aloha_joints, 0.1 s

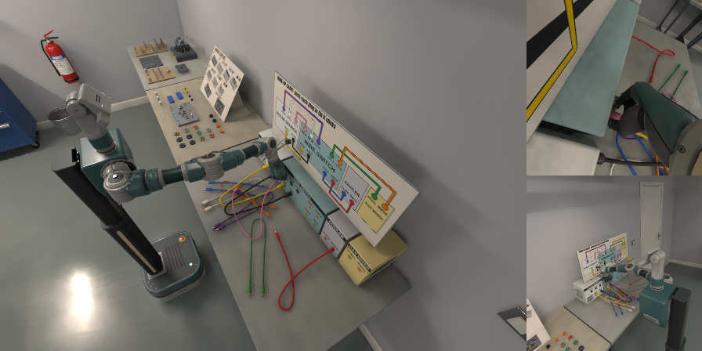R joints 91 13 -116 32 -98 78 -55, 762 -232 977, 27 15 -95, -11 -98 -19, 5, tips 11 33 125, 16 60 126, 6 46 63, -10 43 56, -22 41 51. Torso joints 741. Base. Camera 260 -931 1979, 31 57 -76, 88 -47 1
[1.593, 0.227, -2.023, 0.559, -1.702, 1.368, -0.956, 0.05, 0.011, 0.033, 0.125, 0.016, 0.060, 0.126, 0.006, 0.046, 0.063, -0.010, 0.043, 0.056, -0.022, 0.041, 0.051, 0.741, 0.000, 0.000, 0.000]

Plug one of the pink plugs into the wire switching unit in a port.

[1.597, 0.231, -2.023, 0.570, -1.704, 1.366, -0.948, 0.00, 0.020, 0.074, 0.104, 0.024, 0.019, 0.101, 0.006, 0.046, 0.063, -0.010, 0.043, 0.056, -0.022, 0.041, 0.051, 0.741, 0.000, 0.000, 0.001]
